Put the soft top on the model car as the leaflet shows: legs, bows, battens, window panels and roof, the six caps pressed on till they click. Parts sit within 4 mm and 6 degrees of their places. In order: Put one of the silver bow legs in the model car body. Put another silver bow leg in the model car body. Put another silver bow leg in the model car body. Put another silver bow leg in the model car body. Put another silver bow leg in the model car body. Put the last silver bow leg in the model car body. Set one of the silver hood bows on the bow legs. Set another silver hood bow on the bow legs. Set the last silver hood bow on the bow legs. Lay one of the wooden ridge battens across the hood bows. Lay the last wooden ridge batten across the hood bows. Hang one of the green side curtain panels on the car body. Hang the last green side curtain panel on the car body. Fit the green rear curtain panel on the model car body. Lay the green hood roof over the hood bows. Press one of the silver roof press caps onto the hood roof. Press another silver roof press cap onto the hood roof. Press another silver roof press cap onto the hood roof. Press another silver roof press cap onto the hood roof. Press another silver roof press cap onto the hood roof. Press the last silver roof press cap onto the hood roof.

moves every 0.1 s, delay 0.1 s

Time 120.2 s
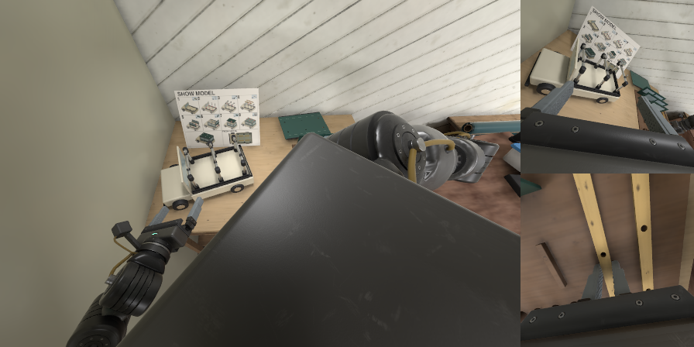C558 R619698357500600500600500506017e616588310 L441622296507538592593464508110e409636182 E448557

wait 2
R499487500e504497493
R498472500500501500500e508491488
R493457500500502500500e512480487
R486449500500503500500e513472490
R480446501500504500500e513465495
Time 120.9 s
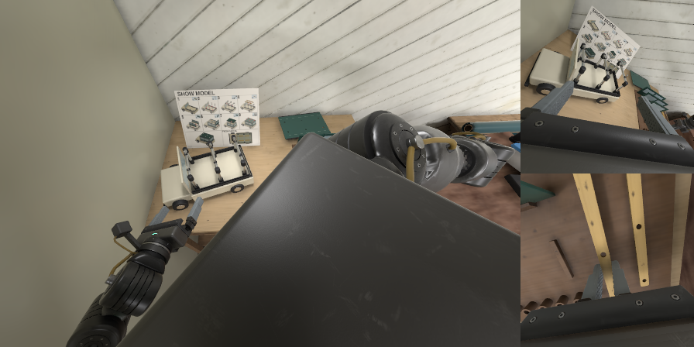C558 R618688357500600500600500504017e619584306 L441622296507538592593464508110e408636182 E448557

R476448501499505500500e510467498
R469455502499506500500e506471505
R463464504499507500500e502472514
R454475504500509501500e498477521
R447484504500510501500e494482528
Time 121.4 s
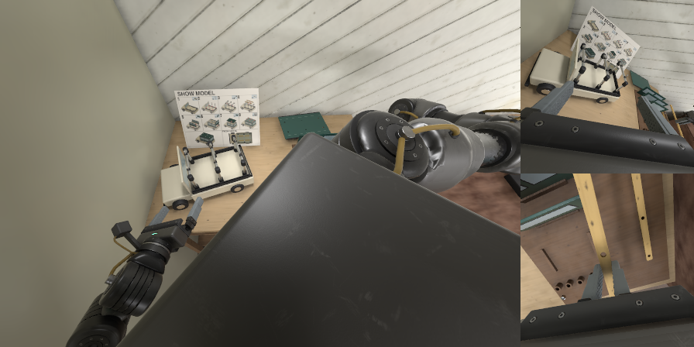C558 R605664358501600501600499495017e623568307 L441622296507538592593464508110e408636183 E448557

R442489504500511501500e489487535
R441491504499511500500e486491539
R442491505499512500500e481490544
R442491505500512500500e478489546
R443491504500511501500e473488547
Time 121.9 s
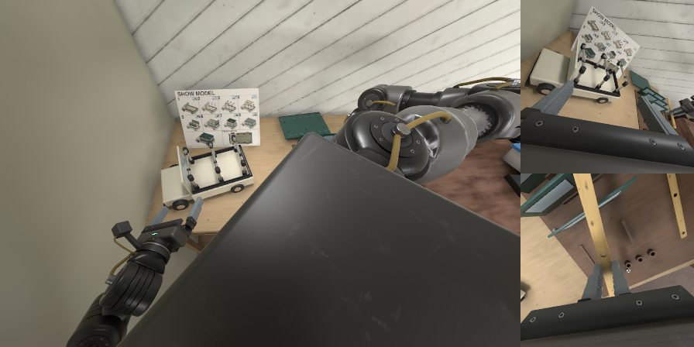C558 R577658360500600501597500476017e617562324 L441622296507538592593464508110e409636182 E448557

R443491504500511501500e467487549
R443491504500512500500e462491549
R442491504500512500500e458496547
R442491505500511500500
R443491505500511500500
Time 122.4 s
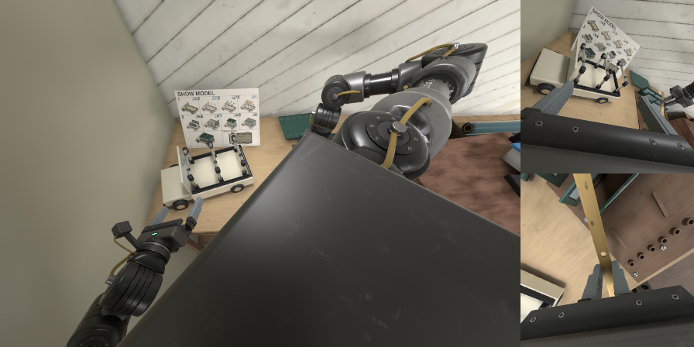C558 R548653363500600501590500457017e600557349 L441622296507538592593464508110e409636183 E448557

R443491505500512500500
R444491504500512500500
R443490504500512500500
R443490504500511500500e442491527
R443491505500511501500e443489520
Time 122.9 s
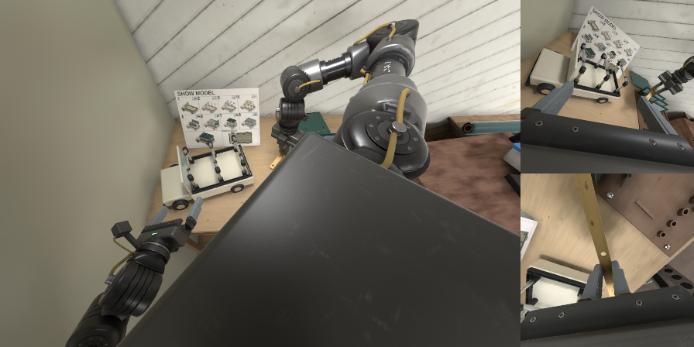C558 R519649365501600501580500440017e573554368 L441622296507538592593464508110e408636183 E448557

R443491505500511501500
R444492504500511500500
R443492504500512500500e442490509
R443493505500512500500e442490505
R442494505500511500500e442494501
